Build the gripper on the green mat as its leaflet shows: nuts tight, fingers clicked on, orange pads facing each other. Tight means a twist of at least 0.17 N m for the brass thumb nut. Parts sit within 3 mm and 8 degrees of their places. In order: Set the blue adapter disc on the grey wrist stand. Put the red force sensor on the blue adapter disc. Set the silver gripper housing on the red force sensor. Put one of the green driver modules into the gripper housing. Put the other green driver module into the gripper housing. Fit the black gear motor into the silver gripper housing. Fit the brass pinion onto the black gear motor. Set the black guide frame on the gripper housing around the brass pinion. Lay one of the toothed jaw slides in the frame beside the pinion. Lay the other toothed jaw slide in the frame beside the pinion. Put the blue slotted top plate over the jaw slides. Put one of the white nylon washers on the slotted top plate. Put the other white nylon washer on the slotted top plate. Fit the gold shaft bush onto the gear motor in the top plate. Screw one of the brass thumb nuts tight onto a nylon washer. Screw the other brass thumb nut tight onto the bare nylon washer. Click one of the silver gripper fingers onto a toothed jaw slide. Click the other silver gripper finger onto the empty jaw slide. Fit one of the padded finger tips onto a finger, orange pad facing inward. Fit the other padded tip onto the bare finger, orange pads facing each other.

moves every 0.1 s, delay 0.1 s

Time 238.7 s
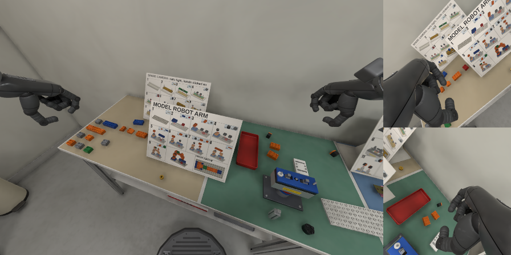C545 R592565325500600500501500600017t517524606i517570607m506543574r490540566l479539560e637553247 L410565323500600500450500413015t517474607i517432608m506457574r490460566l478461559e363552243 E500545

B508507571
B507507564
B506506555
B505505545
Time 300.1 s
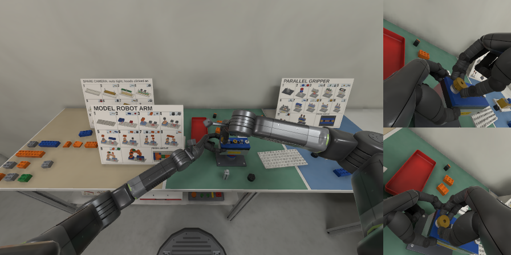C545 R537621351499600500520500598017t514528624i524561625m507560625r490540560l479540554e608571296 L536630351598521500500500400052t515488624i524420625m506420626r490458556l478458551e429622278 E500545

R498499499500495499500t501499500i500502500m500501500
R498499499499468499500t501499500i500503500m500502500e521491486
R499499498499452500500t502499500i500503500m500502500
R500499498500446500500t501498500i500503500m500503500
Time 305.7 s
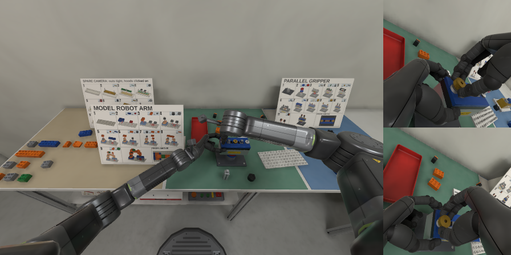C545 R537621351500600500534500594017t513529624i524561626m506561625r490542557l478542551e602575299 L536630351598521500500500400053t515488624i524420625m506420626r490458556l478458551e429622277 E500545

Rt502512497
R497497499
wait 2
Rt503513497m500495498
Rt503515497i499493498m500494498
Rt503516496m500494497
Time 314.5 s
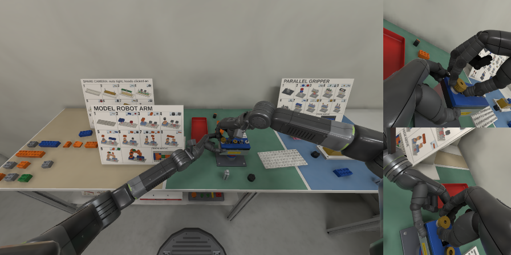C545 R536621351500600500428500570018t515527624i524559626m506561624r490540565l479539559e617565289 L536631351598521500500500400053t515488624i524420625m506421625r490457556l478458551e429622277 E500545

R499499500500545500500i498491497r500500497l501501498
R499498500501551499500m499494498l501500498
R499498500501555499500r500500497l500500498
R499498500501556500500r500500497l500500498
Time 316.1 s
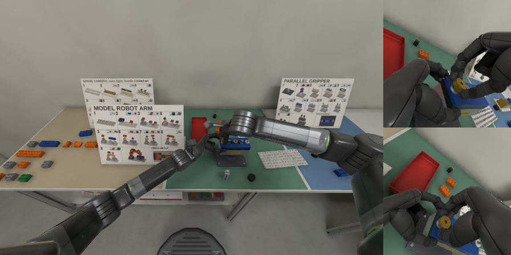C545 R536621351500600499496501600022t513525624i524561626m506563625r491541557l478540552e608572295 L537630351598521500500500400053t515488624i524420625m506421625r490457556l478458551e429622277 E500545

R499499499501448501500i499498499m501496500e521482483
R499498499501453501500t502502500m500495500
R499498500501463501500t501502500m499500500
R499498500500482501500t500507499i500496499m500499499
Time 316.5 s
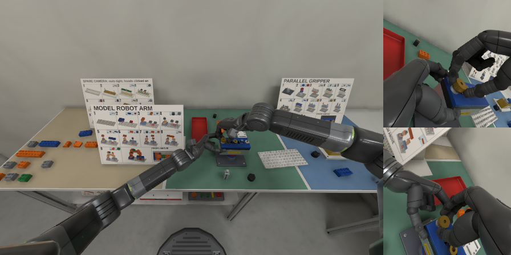C545 R536621351501600500435500576020t515526625i524561626m506561626r490540565l479539559e616566289 L536630351598521500500500400053t515488624i524421625m506421625r490457556l478458551e428622278 E500545

R499498499500503501500t500513497i499493498m500497498r500501498l500500498
R500499498500525500500t500516496i499492498m500494498r500500497e499510499
R499499498500540500500m500494498l501500497
R499499499500549500500t501515496i499491497r500500497
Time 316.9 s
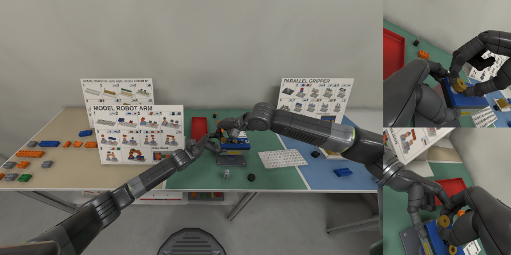C545 R536621351500600500443500582018t514528624i524561626m506561625r490540563l479539558e617566288 L536630351598521500500500400053t515488624i524420625m506421625r490457556l478458551e428622278 E500545

R499499500500553500500m500493497r500500497l501501498
R499499500500556500500t503514496l500500498
R499499499500554499500t503512497i498494498m499494498r500500498
R498498499501535499500t501505499i499498499m500498499r500501500l500499500 Lt500485499i499509499m501506499
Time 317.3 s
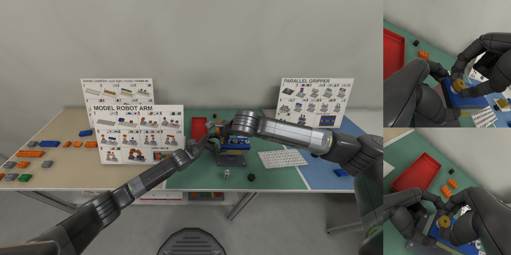C545 R537621351499600500511500599017t512528624i525559625m507561625r490540560l479540555e609572294 L536630351598521500500500400053t515488624i524420625m506421625r490457556l478458551e429622278 E500545

R498498499500510499500t501500500i500501500m500501500r500500501l500500501
R499499499500480499500t501499500i500502500m500502500e515492491
R499499499499459500500t501499500i500502500m500502500
R500499498500447500500t500498500i500503500m500502500
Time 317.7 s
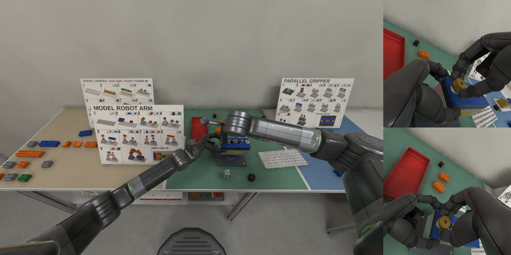C545 R536621351500600500514500599021t513526624i524561625m506563625r490540561l479539556e605574297 L537630351598521500500500400053t515488625i524420625m507420625r490457556l478458551e429622277 E500545

R500499499500445500500t502503500i499498500m500498500r500500505l500500504
R500498499500448501500i499495500m500495500e521483483
R499498500500453501500t502502500
R499498500501463501500t501504500i500499500m500499500
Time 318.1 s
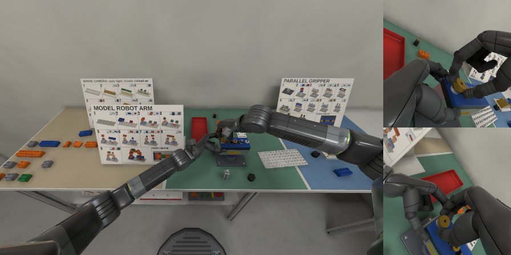C545 R536620351501600500446501584020t515526625i524562626m506561626r490540566l478539559e615569289 L536630351598521500500500400053t515489625i524421625m507421625r490457556l478458551e428622278 E500545

R498499499501482501500t500509498i499496498m500499499r500501499l500500499
R499499499500504501500t500515496i499494498m500497498r500500497l501500497
R499499498499526500500t500517495i499492497m500495497e498510500
R499499499500541500500t500515496r500500497l501501497
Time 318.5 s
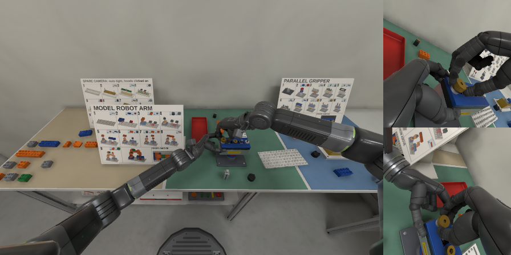C545 R536621351500600500433500575018t515528624i524561626m507561625r490540564l479539558e617566288 L536630351598521500500500400053t515488625i524421625m507421625r490457556l478458551e428622278 E500545

R499499499500550500500t501515496i498491497m499493497r500500497l501500498
R499498500501553500500r500500497l500500498
R499498500500556500500t503515496r500500497l500500498
R498498500500552499500t502512497i499494498m500495498e464509528
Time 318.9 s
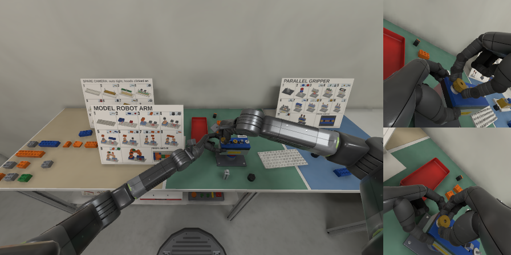C545 R536621351500600500494500600017t513529624i524560625m506561625r491540561l479540555e612572292 L536630351598521500500500400053t515488625i524421625m507421625r490457556l478458551e428622278 E500545

R498498499500533499500t501504499i500498499m500499499r500500501l501500500
R498498499501507499500t500499500i500501500m500501500l500500501
R499499499500478499500t501499500i500502500m500501500
R500499499500457499500t501499500i500503500m500502500l500500501
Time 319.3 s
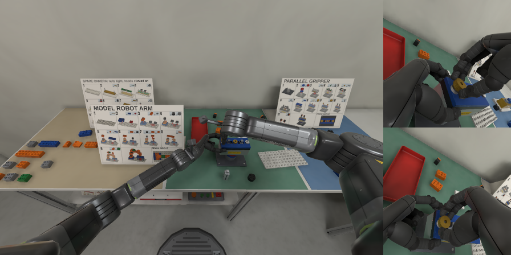C545 R536621351500600500527500596020t512527624i524561625m506562625r491540561l479540555e604575298 L537630351598521500500500400053t515488625i524421625m507421625r490457556l478458551e429622277 E500545

R500499499500446500500t501498500i500503500m500503500
R500499499500445500500t502503500i500497500m500498500r499500505l500499505
R500498499500449501500t502503500m500496500e519482485
R499498499500454501500i500495500
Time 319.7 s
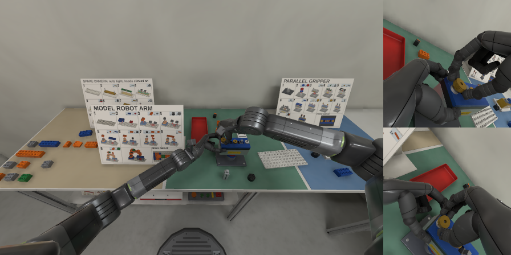C545 R536621351501600500459501591021t514526625i524562625m506563625r490540564l479539558e614571290 L536630351598521500500500400053t515488625i524421625m507421625r490457556l478458551e428622278 E500545

R499498500501465501500t500503500i499499500m501500500
R499498500501483501500t499508498i499497499m500499499r500501499l501500499
R500499499500506501500t500514496i499495498m500497498r500500497l501500497 Lt501484498m499505499
R499499499500528500500t500517495i499493497m499494497e498510500
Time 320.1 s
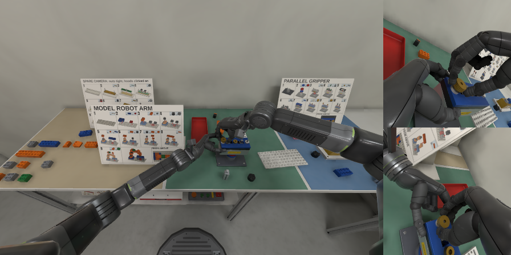C545 R536621351500600500428500570019t516527625i524561626m506561625r490540565l479539559e617567288 L536630351598521500500500400053t515488625i524421625m507421625r490457556l478458551e428622278 E500545

R499499499500543500500r500500497l501500497
R499498499500551500500i498492498m500494498r500500497l501501497
R499498500500554500500
R499498500500556499500r500500497l500500498
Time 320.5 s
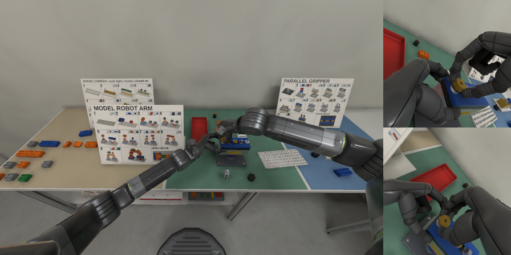C545 R536621351499600500477500597017t514529624i524561625m506561625r490540561l479540555e614571290 L536630351598521500500500400052t515488625i524420625m506420625r490457556l478458551e428622278 E500545

R498498500500551499500t502510497i499494498m500495498l500500499
R498498499501530499500t501503499i500499499m500499499r500500501l500500501
R499498499500504499500t501500500i500501500m500501500e496498504
R499499498500475499500t501500500i500503500m500502500e516490490
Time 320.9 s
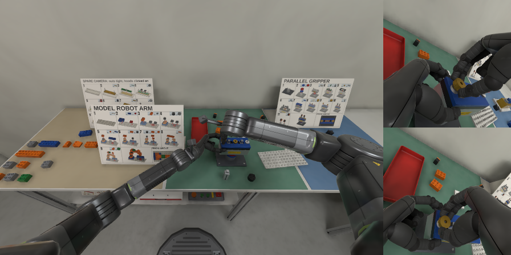C545 R537621351499600501531500595019t512528624i524561625m506562625r490540560l479540555e603577298 L537630351598521500500500400053t515488625i524420625m506420625r490457556l478458551e429622277 E500545

R499499498499456499500t501499500i500503500m500502500
R500499498500447500500t501498500i500503500m500503500
R500499499500445500500t501502500i500496500m500500501r500500505l500499504
R500498500500448501500t501502500m500501500e519483485
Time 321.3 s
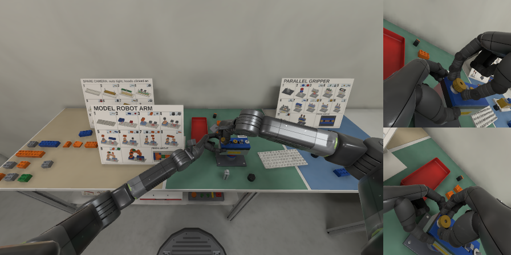C545 R536621351501600500475501597023t514526624i524564625m506565625r490540562l479540556e611573292 L536630351598521500500500400053t515488625i524420625m506420625r490457556l478458551e429622278 E500545

R499498500500452501500t501501500i500495500e511482493
R499498500501467501500t501505499i499498499m500498499r500501501e505485498
R499498500501487501500t501510498i499496498m500495499r500501498l501501499
R500499499500510501500t501516496i499494498m500493498r500500497l501500497
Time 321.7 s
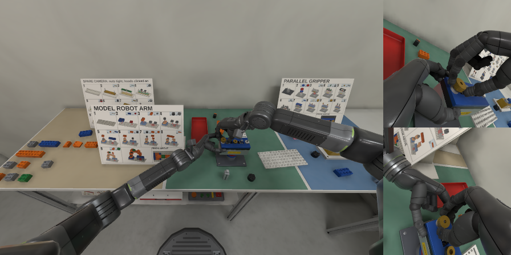C545 R536621351501600500428500569021t515527624i524561626m506564625r490540566l478539559e617567288 L536631351598521500500500400053t515488625i524420625m506420625r490457556l478458551e429622278 E500545

R499499499500529500500t500513496i499495498r500500497l501500497
R499499499500541500500t500510497m500497499r500500497l501500497
R499498499500549500500t500509498r500500497e485507514
R499498499500553500500t501510498r500500497l500500498
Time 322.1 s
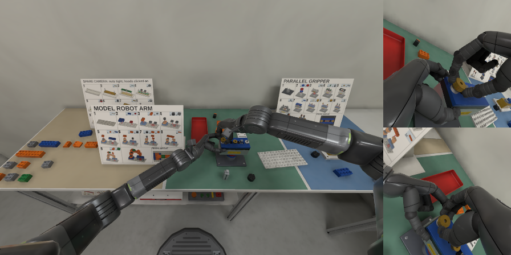C545 R536621351500600500460500592018t514529624i524561625m507562625r490540562l479539556e616568289 L536631351598521500500500400053t515488625i524420625m506420625r490457556l478458551e428622278 E500545

R498498499500556500500t501512497i499494498m499496498r500500497l500500498
R498498500500551499500t501509498i499495499m499497499r500500498
R499498499500530499500t501503500i500499500m500499500r500500501l500500501
R499498499500504499500t501499500i500501500m501500500e496497504
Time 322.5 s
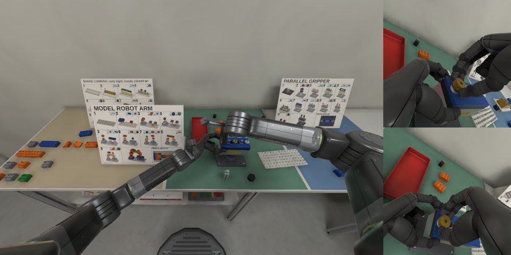C545 R536621351500600500528500596018t513529624i524561625m506562625r490540559l479539554e605572298 L536631351598521500500500400053t515488625i524420625m506420625r490457556l478458551e429622278 E500545

R499499499500475500500t501499500i500502500m501501500e517491489
R499499499500456500500t501498500i500503500m500502500
R500499498500446500500t501498500i500503500m500503500
R500499498500446500500t501502500i500497500m499500500r500500505l500500504
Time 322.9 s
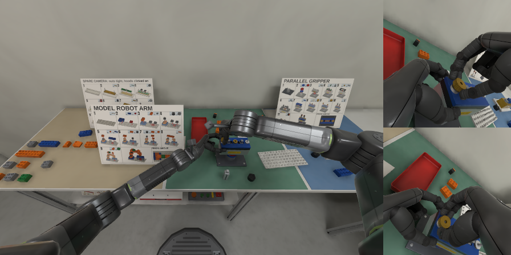C545 R536621351500600500493500600023t514526625i524564625m507564625r490540561l479539555e609570295 L536630351598521500500500400053t515488625i524420625m506420625r490457556l478458551e429622278 E500545

R500499499500450501500i500495500m500501500e518483485
R499499500500454501500
R499497501501466501500t500504499i499499499m500499500
R499498500501485501500t500510498i499497498m500496499r500501498l500500499
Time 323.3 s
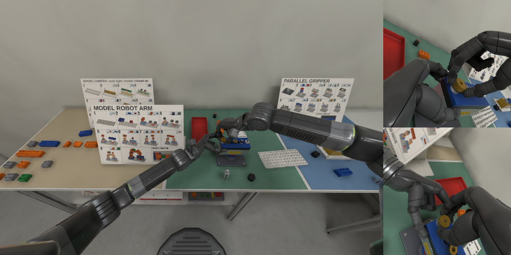C545 R536621351501600500433501574022t515527625i524562626m506565625r490540566l479539559e616564289 L536630351598521500500500400053t515488625i524420625m506420625r490457556l478458551e428622278 E500545

R499498499500508501500t501515496i499495498m500494498r500500497l501500497
R499499499500529500500t500513496e498511500
R499499499500542500500t501513496i499493498r500500497l501501497
R498499499500550500500m499496498r500500497
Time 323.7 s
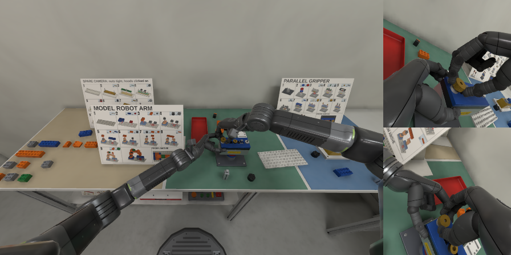C545 R536621351500600500446500584018t515529624i524562625m507562624r491540563l479539556e616566289 L536630351598521500500500400053t515488625i524420625m506420625r490457556l478458551e428622278 E500545

R498498500500554500500l500500498
R498498500500556500500r500500497l500500498
R499498500501551499500e465509527
R499498499501533499500t502513497r499501497l500501498
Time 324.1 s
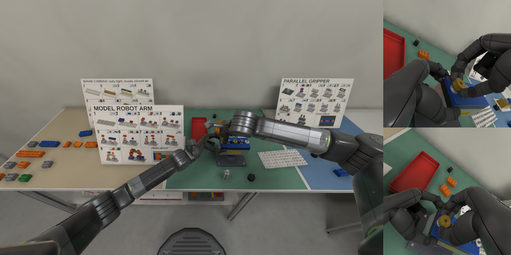C545 R536621351499600499515501599017t514529624i524561625m506562624r491540560l479540554e608572295 L536631351598521500500500400053t515488625i524420625m506420625r490457556l478458551e428622278 E500545

hold
R499498499500503499500
Rt503513496r500501499l500501499
Rt503509498i499496499m500498500r500501499
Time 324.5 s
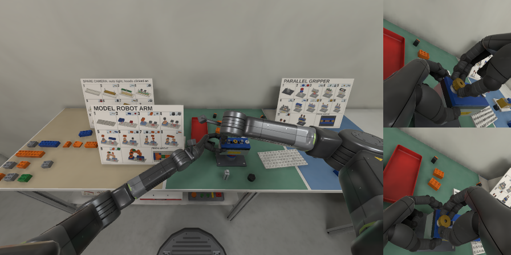C545 R536621351500600500534500594017t514529624i524561625m506562624r490541557l479541552e603573299 L536630351598521500500500400053t515488625i524420625m506420625r490457556l478458551e429622278 E500545

hold
R499498500500498500500t501504499i500498499m500499499
R499498500500495500500t499500500i500499500m500500499r500499501l500499501
R500499500500482500500t500499500i500501500m500501500
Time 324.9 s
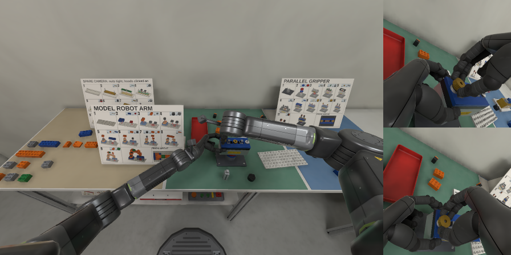C545 R536621351500600500533500594019t514528624i524561625m506562624r490542557l478542552e602573300 L536631351598521500500500400053t515488625i524420625m506420625r490457556l478458551e429622278 E500545

R500499499499464500500t500499500i500502500m500502500
R500499498499450500500t500499500i500503500m500503500
R500499499500445500500t500501500i500501500m501502501r500500502l501500502e530485476
R500499499501447501500t501503499i500496500m501498501r500500508l501498507
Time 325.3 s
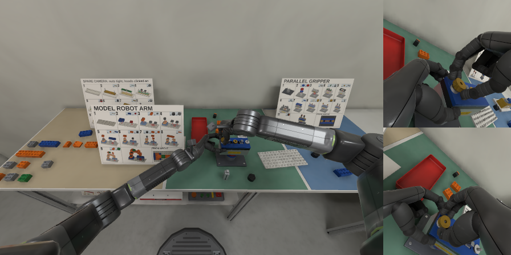C545 R536621351501600499484501599023t514526625i524564625m506565624r490540558l478541552e610571294 L536630351598521500500500400053t515488625i524420625m506420625r490457556l478458551e429622278 E500545

R500499499501452501500t501502500i500496500e515483488
R499498500500458501500i500496500m500496500
R499498500500475501500i499500500m500495500
R499499499500496501500
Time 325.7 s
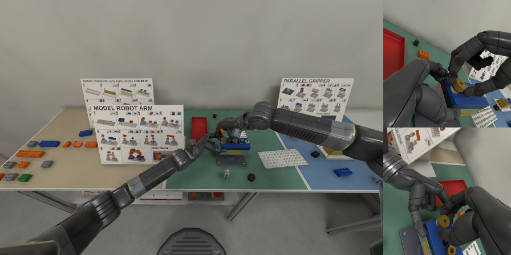C545 R536621351501600500430500571020t515526625i524562626m507562625r490540566l479539559e616564289 L536630351598521500500500400053t515488625i524420625m506420625r490457556l478458551e428622278 E500545

R500499498500519500500m500495500e500510498
R500499498500536500500t500506499i500496499m499499499
R499500498500547500500t501512497i499493498m499496498r500500498l500501498
R498499499500552500500t502516495i499491497m499493496r500500497l501500497
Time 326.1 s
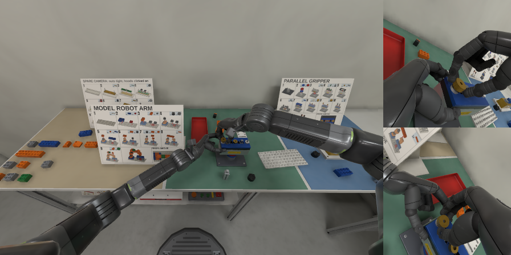C545 R537621351500600500453500588019t514527625i524562626m506560626r490540566l479539559e616567289 L536630351598521500500500400053t515488625i524420625m506420625r490457556l478458551e428622278 E500545

R498499499500555500500t503515496l501500497
R498498499501556499500r500500498l501500498
R498498499501542499500t502507499i499496499m500497499l500501500
R497498499501518499500t501500500i500501500m500501500r500500501l499500501
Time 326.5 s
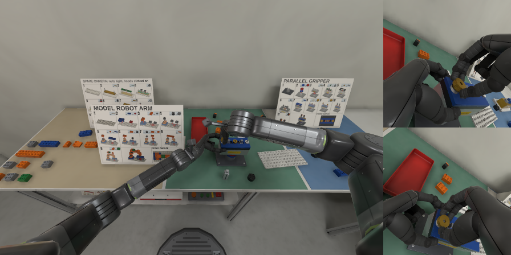C545 R537621351500600500523500597017t513529624i524561625m506559625r490540562l479539556e607572296 L536630351598521500500500400053t515488625i524420625m506420625r490457556l478458551e428622278 E500545

R498498499500489499500t501499500i500502500m500502500
R498499499499464499500t501499500i500503500m500502500l500500501e524489484
R499499499499449500500t501498500i500503500m500502500
R500499499500444500500t501500500i500501500r500500503l501500502
